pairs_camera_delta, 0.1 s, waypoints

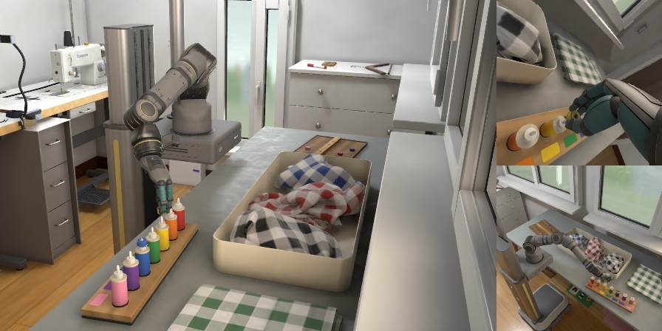R -188 93 1130, 0 96 28, 42 25 -87, 13, tips 12 24 105, 20 47 105, 5 51 105. Base. Camera 580, 2 -95 -32

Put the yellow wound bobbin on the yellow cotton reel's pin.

position x=-2 y=+13 z=+5 grip=-13 thumb thumb_x=+1 thumb_y=+8 thumb_z=-2 index index_x=-1 index_y=-5 index_z=-2 middle middle_x=+1 middle_y=-2 middle_z=-1 | base forward=+0 left=+0 turn_left=+0.0
